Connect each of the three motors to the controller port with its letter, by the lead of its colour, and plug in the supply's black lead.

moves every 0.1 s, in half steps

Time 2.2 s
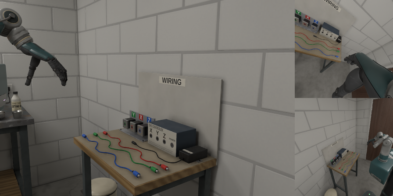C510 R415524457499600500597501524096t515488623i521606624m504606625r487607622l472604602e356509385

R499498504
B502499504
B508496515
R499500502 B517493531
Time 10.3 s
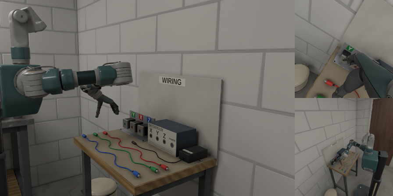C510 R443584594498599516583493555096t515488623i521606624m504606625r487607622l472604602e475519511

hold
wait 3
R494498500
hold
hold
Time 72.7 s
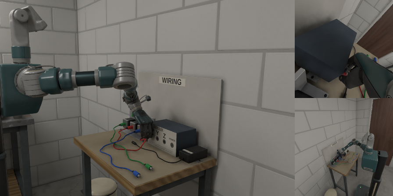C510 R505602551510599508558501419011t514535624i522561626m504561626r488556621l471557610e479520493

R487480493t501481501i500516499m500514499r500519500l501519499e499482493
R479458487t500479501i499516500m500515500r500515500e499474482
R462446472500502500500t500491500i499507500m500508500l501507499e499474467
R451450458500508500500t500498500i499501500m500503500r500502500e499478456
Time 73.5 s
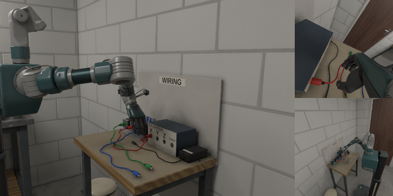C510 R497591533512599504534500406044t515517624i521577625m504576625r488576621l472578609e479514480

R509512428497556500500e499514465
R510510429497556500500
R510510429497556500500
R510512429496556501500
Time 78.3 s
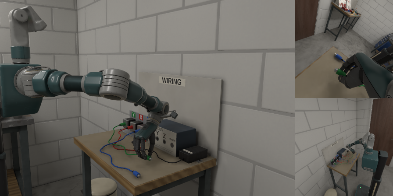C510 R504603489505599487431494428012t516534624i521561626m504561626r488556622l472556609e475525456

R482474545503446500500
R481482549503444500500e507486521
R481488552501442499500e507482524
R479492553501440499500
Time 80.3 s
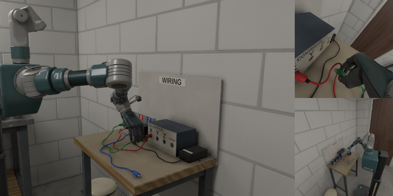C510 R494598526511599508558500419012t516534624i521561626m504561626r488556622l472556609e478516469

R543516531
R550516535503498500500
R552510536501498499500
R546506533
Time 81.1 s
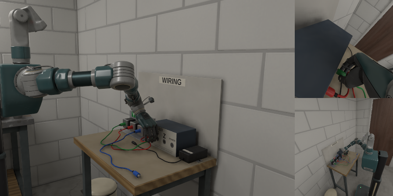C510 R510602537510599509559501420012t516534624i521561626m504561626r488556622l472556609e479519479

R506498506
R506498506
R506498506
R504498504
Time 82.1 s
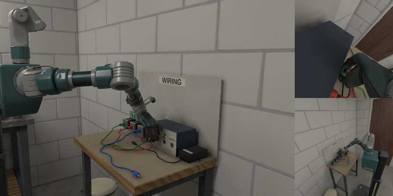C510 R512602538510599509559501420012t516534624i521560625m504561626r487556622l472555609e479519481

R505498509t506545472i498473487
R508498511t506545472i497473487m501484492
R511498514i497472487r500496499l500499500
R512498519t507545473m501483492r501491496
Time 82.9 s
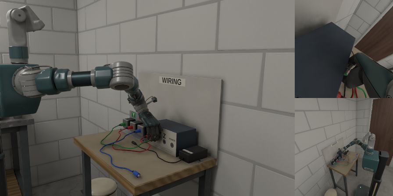C510 R514602540510599508559501419010t512536623i522560626m504561626r487554622l473554609e479520485

hold
R511502517
R503502509
R496502499
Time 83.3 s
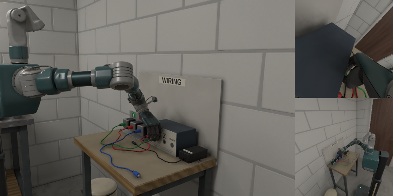C510 R514601540510599508559501419009t512536623i522560626m504561626r488554622l473553609e479520484

R490502493
R486502491
hold
hold
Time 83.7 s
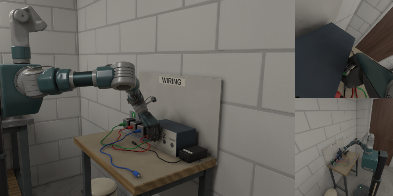C510 R514601539511599510560501420009t514536624i523560626m504560626r488553622l473553609e480519482

hold
R492502497t507541477i497474488m501485493r500497498l499502500
R493502498t503520491i498490495m500498497r499508500l499510501
R493502498t501492500i499509499m500511499r499520500l499520501
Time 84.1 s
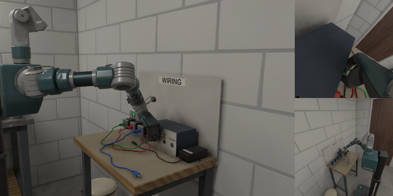C510 R513601540511599510560501420010t514536624i521560626m504561626r488554621l472556609e479519482

R492498497t501481501i500516499m500516499r500517500l500521500
R489480491t501478501i499516500m500516500r501513500
R481460485t500484501m500508500r500509500l501508499e496474479
R462448472500502500500t500495500i500503500r500506500
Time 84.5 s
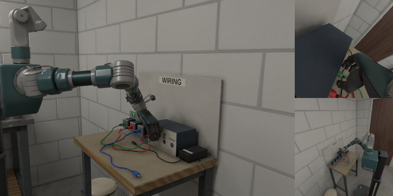C510 R511598538511599510559501420046t515517624i521577625m504577625r488573621l472577609e479517479

R447448456499508501500m500499500
R450466437499526501500t500502500
R461488421499546501500i500499500
R473506417497556500500
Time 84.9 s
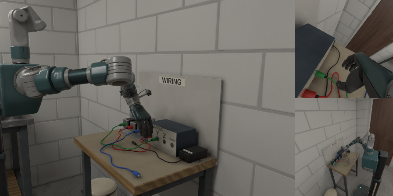C510 R502591525512599507544501410045t515517624i521577625m504576625r488577621l473578609e477514469

R480510422496556501500
R483512422496556501500
R485512423496558501500
R485512423497558500500
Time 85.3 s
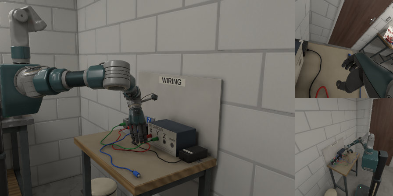C510 R499593508512599499505499400044t515518624i521576625m504576625r488577621l473578609e476518461

R486510425497556500500e487510457
R485512423496556501500e485510456
R486512425496556501500e483510453
R486516425497556500500
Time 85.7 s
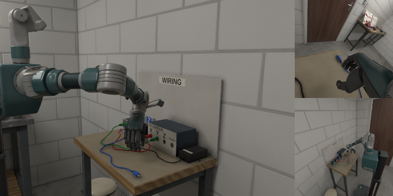C510 R497596492510599492464496407044t515518624i521576625m504576625r488577621l473578609e473520451

R486518425497556500500
R486522425496554501500
R487524429497550500500
R489524439497544500500
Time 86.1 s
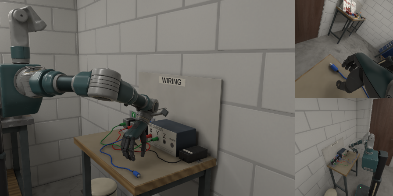C510 R494600476506599487431494428044t515518624i521576625m504576625r488577621l473578609e468524441

R488520450499536501500
R491514464499526501500
R493510476500518500500
R496504487499510499500
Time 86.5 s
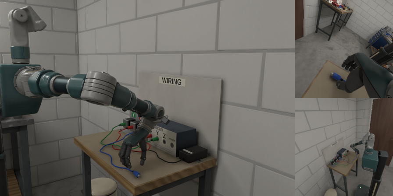C510 R493604468502599485417493444044t515518624i521576625m504576625r488577621l473578609e465526436

hold
hold
hold
R498512504t500505500i500495500m500495500r500495500l500495500
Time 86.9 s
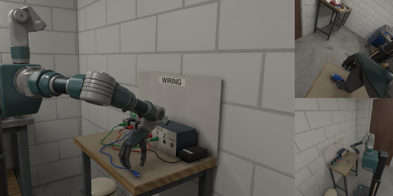C510 R493604467502599485416493445044t515518624i521576625m504576625r488577621l473578609e465526435

R498526504501498501500
R501532504m500495500
R500530503t500504500i500496500m500496500r500496500l500497500
R498524504t500513497i500494499m500497499
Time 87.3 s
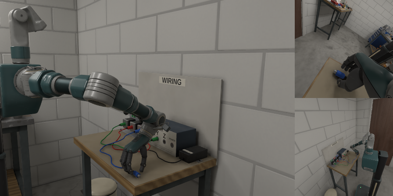C510 R493611468501599485417492445032t516523624i521570625m504570625r488571621l473573609e467527439

R497516503t499501500i500499500m500498500r500499500
R499510501t500510498i500494499m500496499r500499500l500499500
R497508500t502524492i499486497m500492498
R497506500t500496501i500501500m500501500
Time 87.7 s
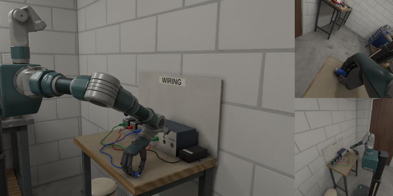C510 R493613468501599485417492445013t515537621i521564625m504565624r488569621l472572609e468527440

Rt499489502
Rt500484503i501506501m500505502
Rt500484503i500503501
Rt500484503m499504502
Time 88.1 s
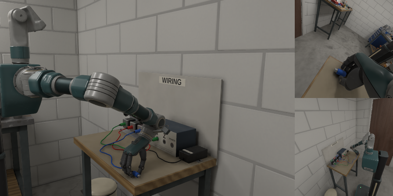C510 R493613468501599485417492445023t515531623i521570626m504568625r488569621l472572609e468527440

Rt499483503i500499500
Rt499483503
Rt500497502i500494500m500496501r500496500l500495500
R500502500t500500501m500494500
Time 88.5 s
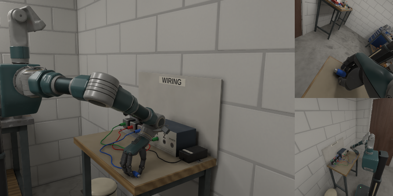C510 R493613468501599485417493445025t515528624i521567626m504570626r488567621l472569609e467527440

Rt500502501i500494500r500496500l500495500
Rt500504500i500494500m500492499r500496500l500495500
Ri500494500m500493499r500496500l500495500
R497504500500500500500t500504500i500494500m500494500r500496500l500495500
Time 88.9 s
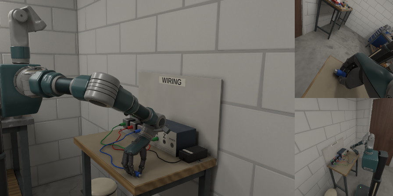C510 R494613469501599485417493445015t515531624i521561626m503561626r488562621l472563609e467527440

Rt500499500i500499499m500497500r500495500l500495500
Rt501508498i500494498m501498499r500493500l500494500
R497502500t502517494i499491496m501497497r500494500
R497498500t503524491i499486495m501493497r500494500l500496500
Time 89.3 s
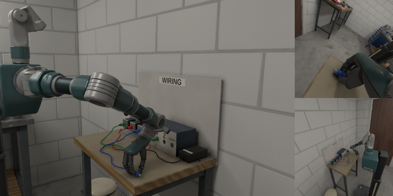C510 R494613469501599486417493445012t515532624i521559625m504560625r487557622l472557609e467527440

R494490500
R493480501t502519493i500488496m500495498
R496470507500494500500t501516495i500490497m500496498
R498462516501482499500e500488503
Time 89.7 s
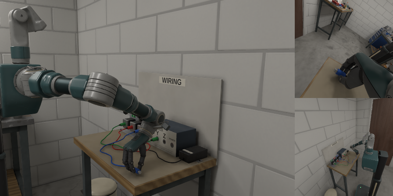C510 R493608469502599486419493442012t516533624i522559626m504559625r487555622l472555609e467527438

R501460527501468499500e503486506
R503462538501458499500e508486514
R505468545501450501500e512488521
R506476552503444500500m500496499e515486527
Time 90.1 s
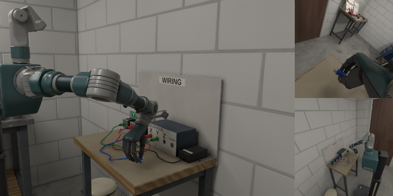C510 R495601478506599489442494419012t516532624i522559626m504559625r487555622l472555609e468524441

R506486555501440499500
R506490558503440497500
R504492560501440499500i499489497l500499500
R506494558503442500500
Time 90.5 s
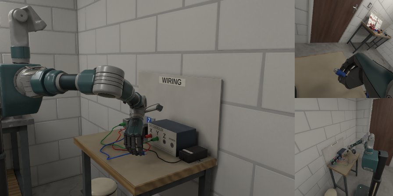C510 R497599490511599494482496402012t516532624i522559626m504559625r487555622l472555609e471522447

R506494558504442499500r500497499
R506494558504440499500t501518495i499489496m500495498
R506494558503440497500
R506494558501442499500e507488519
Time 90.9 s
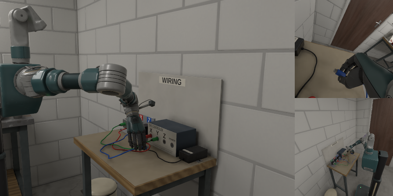C510 R499599502512599502525499403012t516532625i521558626m503558625r487554622l472554609e473520452

R506494552501448499500e505486517
R505494545501454499500
R504496535503464500500
R502498526503472500500
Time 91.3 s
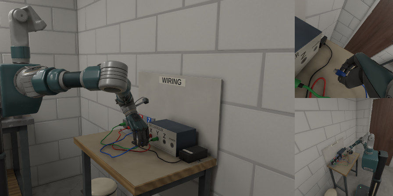C510 R500598511511599507553500415012t516532625i521558626m503558625r487554622l472554609e474518455

R500498517501482499500
Rt501519494i499488496r501497499l501499500
hold
hold
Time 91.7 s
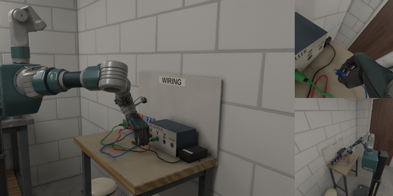C510 R500598513511599508558500419011t516532625i521558626m503558625r488554622l473553609e474518455

R513504507
R529510519501500501500
R545514529500498503500
R553514535
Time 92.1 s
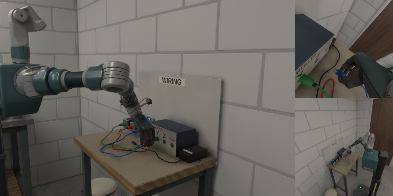C510 R507600517509599508558501419011t516532625i521558626m503558625r488554622l473553609e476518459

R552510536
R546506533500500500500t501521493i499487496m501495498r500497499
R536502526t501524492i499486495m501494498
R526500519t500519494i499488496m501495498
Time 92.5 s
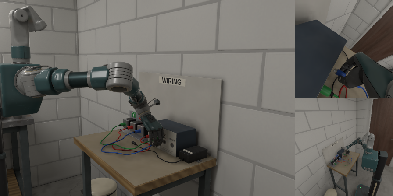C510 R517602524509599508558501419011t516532625i521558626m504558625r487554622l473553609e478519468

R515498513r500497499l500499500
R508498509t500520494r500496499
R506498506
R506498506
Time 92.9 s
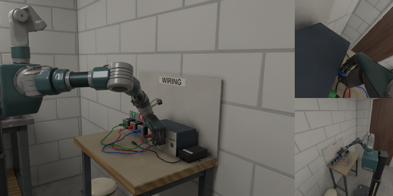C510 R520602526509599508559501419011t516532625i521558626m504558625r487553623l473552609e478519471

R504498504e501496510
R504498504i499487496m500494498r501495498
Rt501523492i499486495
Rt502525491i499485495m500493498l500499500
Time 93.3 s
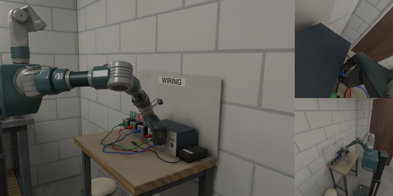C510 R520602526509599508558501419011t515531625i520558626m504557626r487553623l473552609e478519472

Rt502528490i500484494m501492497r501495498
hold
Rt503533486i499481492m501491496r501494497l500499500
R501500504t506546475i497473487m501487493r502492496
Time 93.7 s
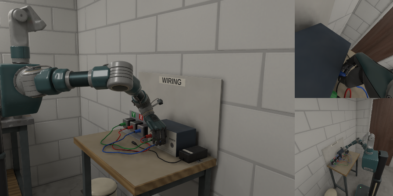C510 R520602526509599508558501419011t516531625i521557626m504557626r487553622l473551609e478519472

R504498507t507551470i497471485m501485492
R507498510t507551469i498470484r502492496
R508498511
R512498516m500484492
